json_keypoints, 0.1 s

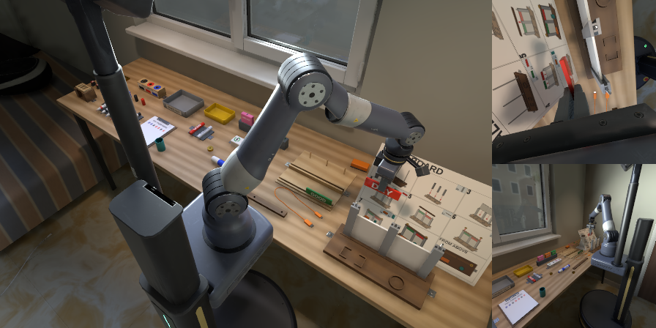R 422 -317 1017, 0 0 -100, -100 1 0, 5. Base. Camera -342 -417 1792, 54 45 -71, 61 -79 -4
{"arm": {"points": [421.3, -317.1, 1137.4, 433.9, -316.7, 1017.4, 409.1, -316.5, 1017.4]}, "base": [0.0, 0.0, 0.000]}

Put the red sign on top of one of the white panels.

{"arm": {"points": [400.7, -374.5, 1149.0, 411.0, -374.8, 1029.1, 390.8, -374.6, 1029.0]}}
